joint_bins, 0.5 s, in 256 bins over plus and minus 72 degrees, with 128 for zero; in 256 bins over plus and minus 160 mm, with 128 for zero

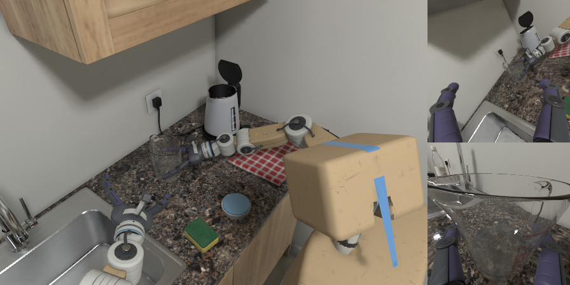R joints 94 31 -121 65 15 11 -169, 683 -136 65, 67 70 -24, 72 -69 0, 126, tips 0 -75 146, 0 74 146. L joints 72 44 -32 123 -58 -21 163, 501 115 258, 69 -70 -17, -68 -55 -49, 126, tips 0 81 142, 0 -81 143. Torso joints 425. Camera 13 416 829, 49 -61 -62, -79 -61 -1

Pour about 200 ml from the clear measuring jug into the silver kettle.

137 127 126 159 116 67 138 255 128 128 128 128 128 128 128 128 128 128 128 128 128 255 128 128 128 128 128 128 128
